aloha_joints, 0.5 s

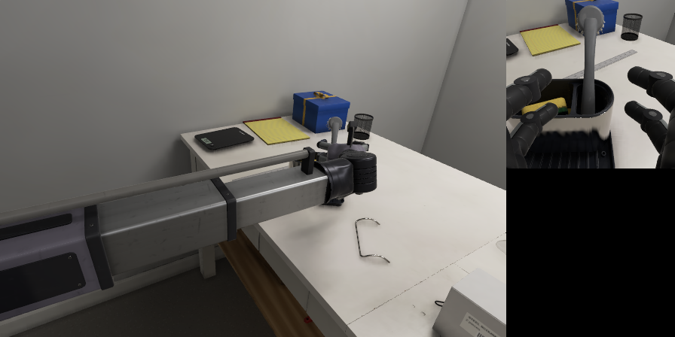R joints 92 164 164 73 -57 9, 211 -948 1039, 78 -57 -24, -58 -81 1, 68, tips 19 -42 146, 18 41 147, -18 42 147, -18 -41 147. Torso joints 769. Camera -348 -359 1394, 77 -43 -48, -48 -88 2
[1.610, 0.164, 0.164, 1.276, -1.002, 0.150, 0.54, 0.019, -0.042, 0.146, 0.018, 0.041, 0.147, -0.018, 0.042, 0.147, -0.018, -0.041, 0.147, 0.769]

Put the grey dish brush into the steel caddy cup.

[1.648, 0.154, 0.153, 1.327, -1.033, 0.120, 0.55, 0.019, -0.043, 0.146, 0.018, 0.042, 0.147, -0.018, 0.043, 0.147, -0.018, -0.042, 0.146, 0.769]
